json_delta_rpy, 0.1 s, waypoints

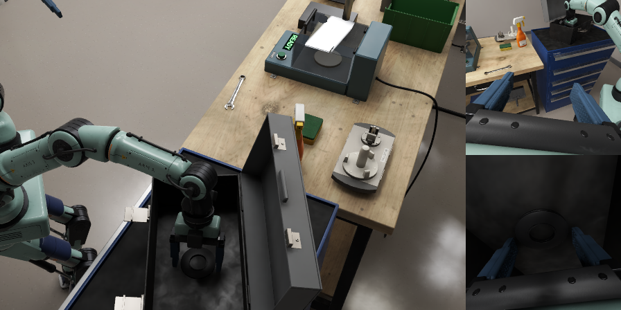R 376 -547 84, -14 -29 -95, 90 -44 0, 90. L 259 277 295, 41 -85 -34, -91 -36 -18, 94. Camera 241 -1130 1139, 23 62 -75, 94 -34 1

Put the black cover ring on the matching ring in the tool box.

{"right": {"position": {"x": 0.0, "y": 0.1, "z": 0.2}, "rotation": {"roll": 0.0, "pitch": 0.0, "yaw": 0.2}, "grip": 0.93}, "left": {"position": {"x": -0.1, "y": 0.0, "z": 0.0}}}
